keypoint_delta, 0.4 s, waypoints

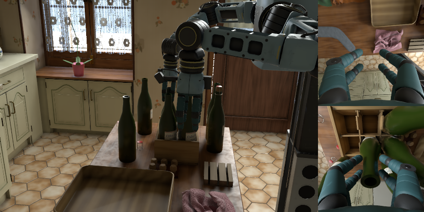R 47 466 1407, -4 100 -1, -8 -1 -100, 33, tips 19 -24 131, 19 25 131, -19 25 131, -19 -24 131. L 82 331 800, 0 100 0, 20 0 98, 33, tips 18 24 131, 19 -24 131, -19 -25 131, -19 25 131. Base. Camera 724, 0 34 94, 100 -1 0

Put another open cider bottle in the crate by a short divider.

R496429506501501496502501505t500500500i500500500m500500500r500500500 L500500500500500496501500504t500500500i500500500m500500500r500500500 B500500500
